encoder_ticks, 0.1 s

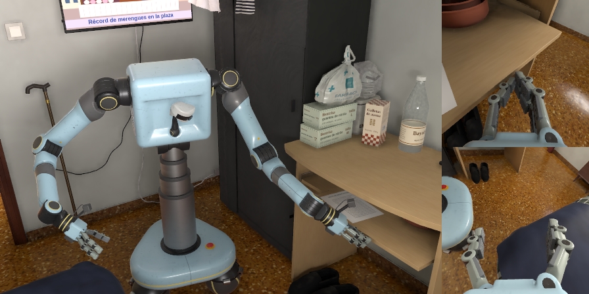R joints -17 50 97 107 -52 71, 359 -330 -30, 35 72 -59, 94 -25 25, 104. L joints 35 16 56 -39 -51 -108, 644 558 -17, 45 71 -54, 85 -53 1, 0. Torso joints 255. Camera 1651 -240 876, -88 25 -40, 28 96 -3
1852,2614,3157,3268,1456,2860,104,2451,2235,2683,1608,1462,818,0,255

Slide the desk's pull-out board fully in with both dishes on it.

1850,2616,3159,3268,1459,2861,104,2455,2233,2676,1597,1457,824,0,255
